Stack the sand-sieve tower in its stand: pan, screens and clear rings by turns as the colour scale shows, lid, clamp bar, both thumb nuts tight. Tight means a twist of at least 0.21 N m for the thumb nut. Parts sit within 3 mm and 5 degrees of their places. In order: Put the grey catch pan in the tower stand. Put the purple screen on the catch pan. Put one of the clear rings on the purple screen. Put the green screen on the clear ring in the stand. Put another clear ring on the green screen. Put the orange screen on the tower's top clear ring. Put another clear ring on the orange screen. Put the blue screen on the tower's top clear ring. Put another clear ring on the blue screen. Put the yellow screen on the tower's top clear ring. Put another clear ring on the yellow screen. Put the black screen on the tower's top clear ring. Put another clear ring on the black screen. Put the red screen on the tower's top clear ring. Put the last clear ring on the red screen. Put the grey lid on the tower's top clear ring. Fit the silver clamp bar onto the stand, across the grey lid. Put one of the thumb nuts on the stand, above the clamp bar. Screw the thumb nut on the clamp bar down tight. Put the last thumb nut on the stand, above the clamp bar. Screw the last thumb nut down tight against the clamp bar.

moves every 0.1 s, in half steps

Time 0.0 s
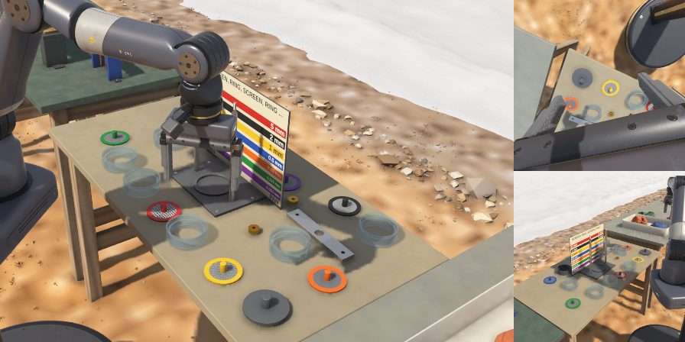C533 R482650472499600500402499521110e408584512

R498498501
R499492503
R499480503e500482500
R499464503e500464500
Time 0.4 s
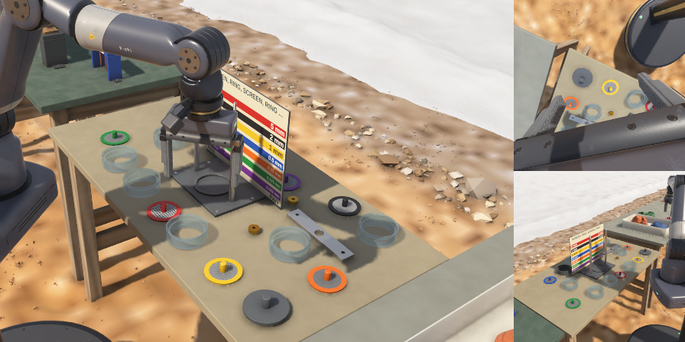C533 R482647473499600500402499521110e408582512

R498454501e500456500
R498458501e500458500
R498466501e500460500
R499482503e500476500
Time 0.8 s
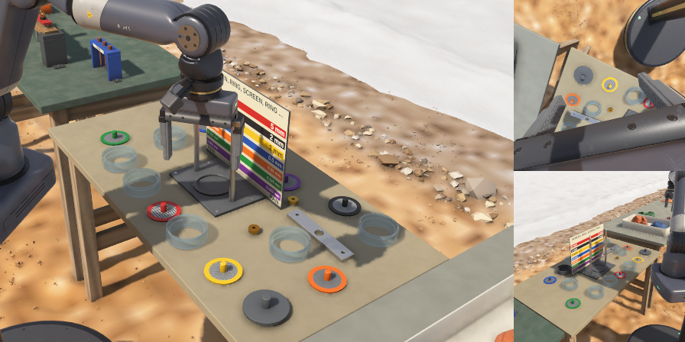C533 R482639472499600500402499521110e408573512

Re500494500
hold
R497498502
hold
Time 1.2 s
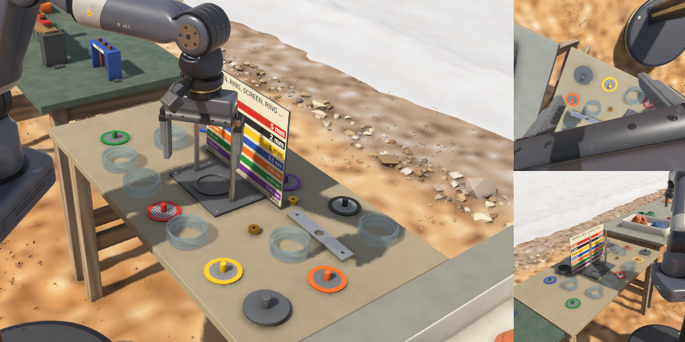C533 R482639473499600500402499521110e408572512

R498498501
B503500496
B510500486
B518499474
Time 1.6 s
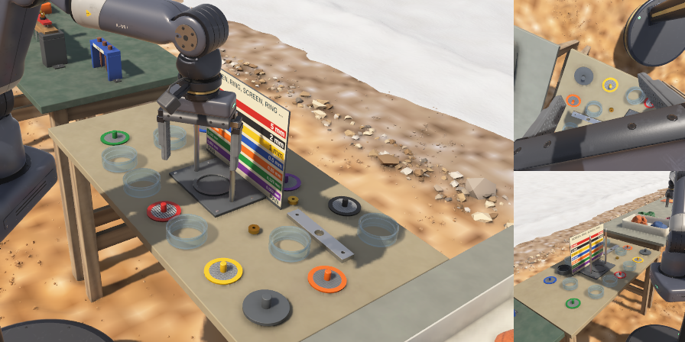C533 R481639471499600500403499523110e408572513

B526498463
B533497453
B539496443
B544496436
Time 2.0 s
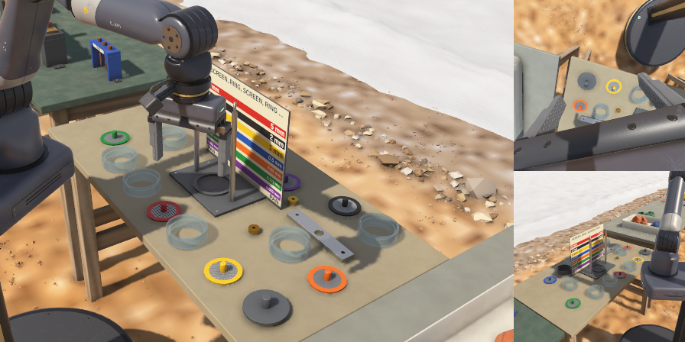C533 R476639467499600500407499538110e410572519

B548495429
B550495426
B552494424
B553494423
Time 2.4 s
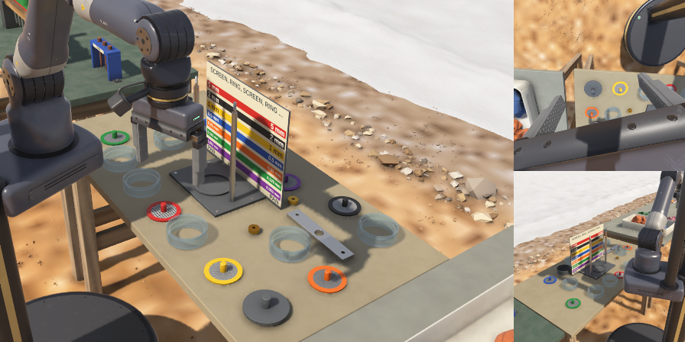C533 R468638463499600501418499558110e415572527

B553494423
B550495426
B547495432
B543496438
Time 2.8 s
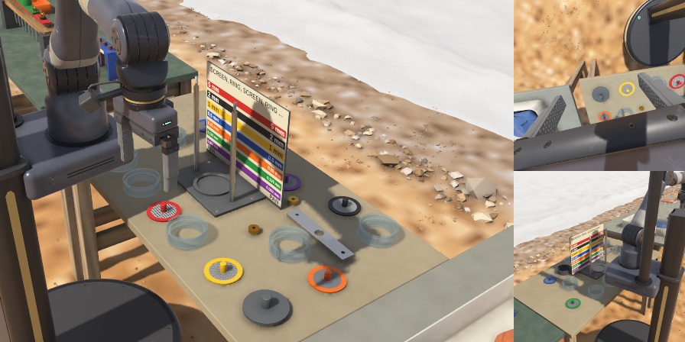C533 R460638460500600501433499574110e423572535

B536497447
B530497456
B524498465
B516499477
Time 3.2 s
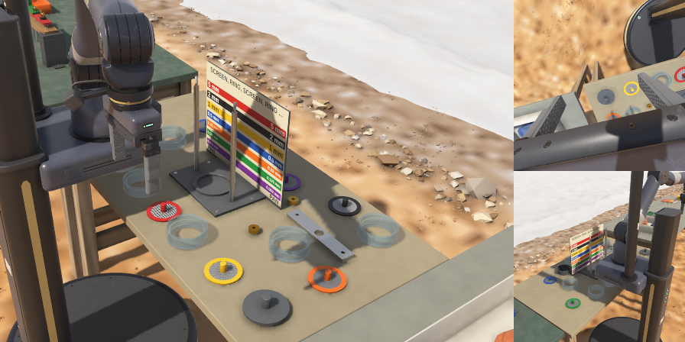C533 R456639460499600501443499582110e428572539

B507500489
hold
hold
hold
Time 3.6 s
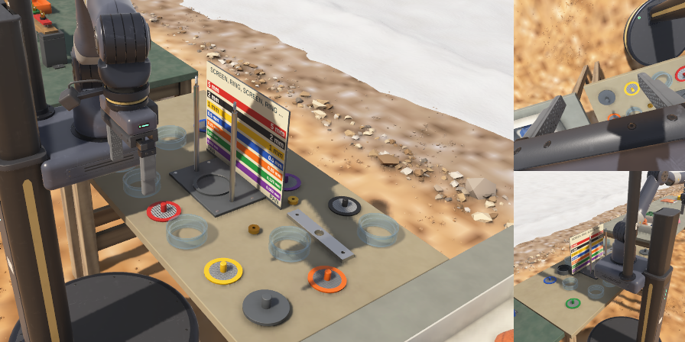C533 R455639459500600501443499582110e429572539

hold
B502500500
B508500500
B515501500
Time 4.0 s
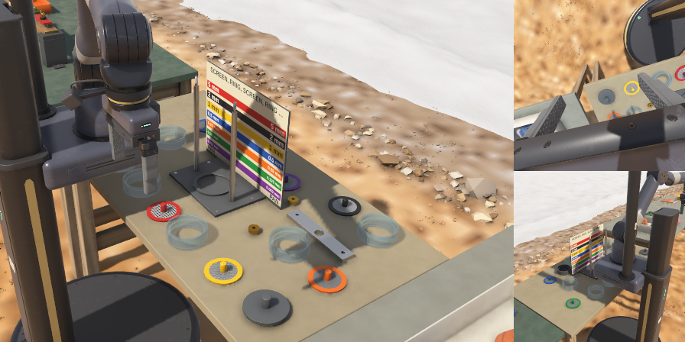C533 R456639460500600501444499583110e430572540

B514501500
hold
hold
hold
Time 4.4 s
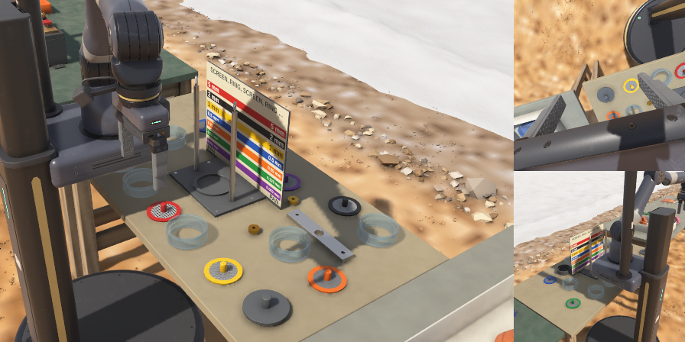C533 R459639462500600501443499583110e433572542

hold
hold
hold
hold
R506502529500502500500
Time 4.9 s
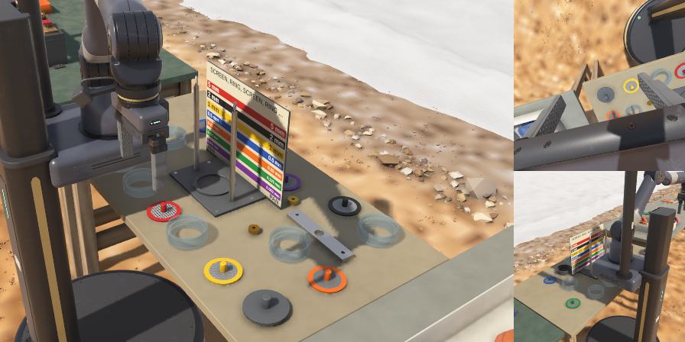C533 R459639462500600501443499582110e432572542

R511506561499504498500
R516508586497504499500
R518512596500506500500
R523514605500506500500
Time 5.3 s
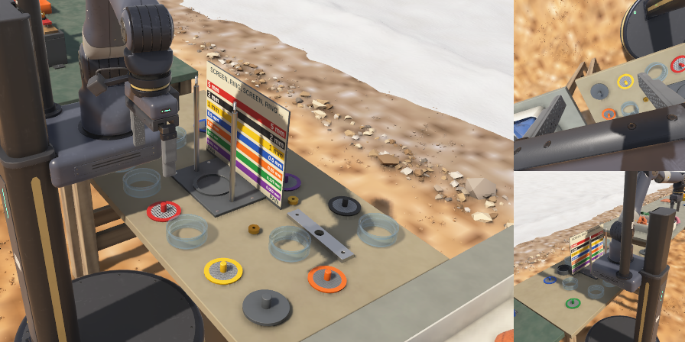C533 R462641479500600500446500584110e431564555

R524514607500506500500
R524512607
R526512606502502499500
R527512605502504499500
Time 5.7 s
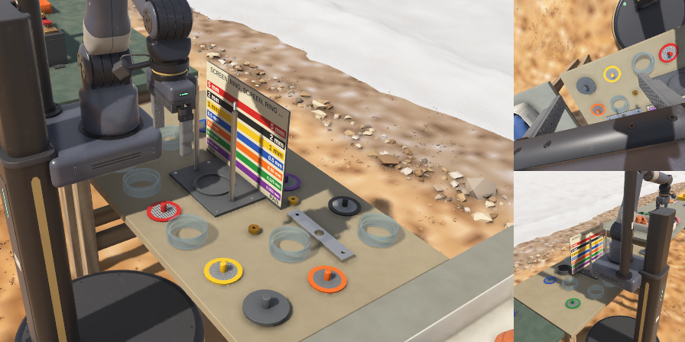C533 R467644502500600500449500586110e428558572

R529512604
R531510603500502500500
R534510603
R534512603502502499500
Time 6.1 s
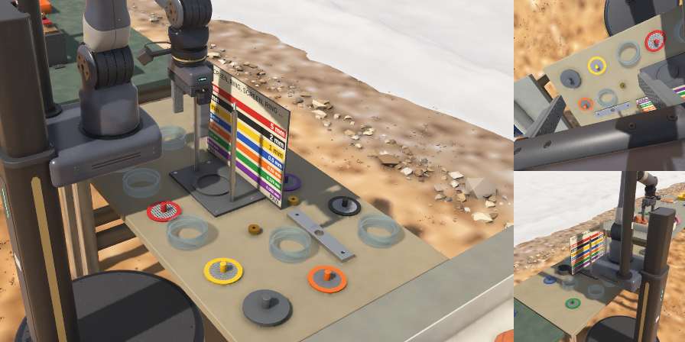C533 R474647524500600499451501587110e424555584

R531512603503504501500
R531512603503504501500
R532514604502504499500
R534514603502504499500
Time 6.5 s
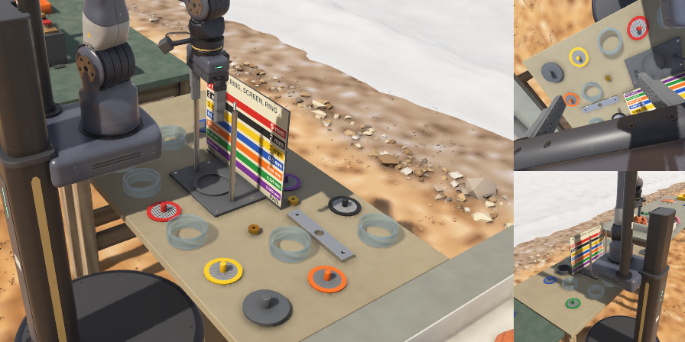C533 R480650547500600499453500588110e419554592

R532514602502504499500
R534514601502504499500
R535514602502504499500
R535512602502504499500
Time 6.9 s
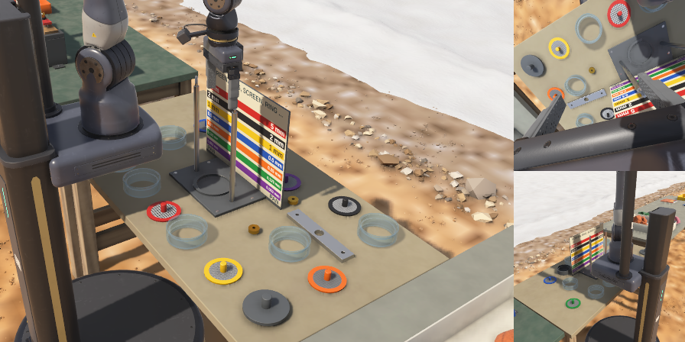C533 R487653569500600499456501590110e417554594

R535512602503504501500
R540512602503504501500
R541512601
R542512603502502499500
